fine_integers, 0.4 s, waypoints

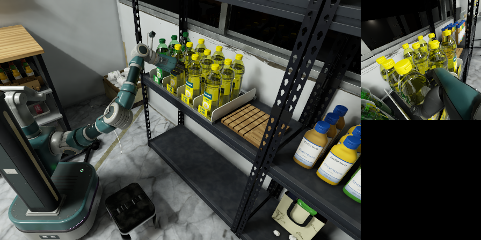R 365 -691 826, 69 -42 -59, -51 -86 1, 60, tips 15 9 125, 20 84 125, 4 84 126, -13 80 122, -27 80 109. Base. Camera -737 -684 1360, 77 -2 -64, -2 -100 1
36475,-69112,82564,25081,-6876,12734,5997,1486,936,12454,1964,8447,12544,368,8419,12571,-1308,8021,12163,-2711,8031,10940,0,0,0

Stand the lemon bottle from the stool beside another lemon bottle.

36428,-69027,81833,25069,-6877,12746,4547,1686,2736,12254,1963,7447,12444,418,7869,12471,-1308,7821,12162,-2720,8022,10940,3,2,6
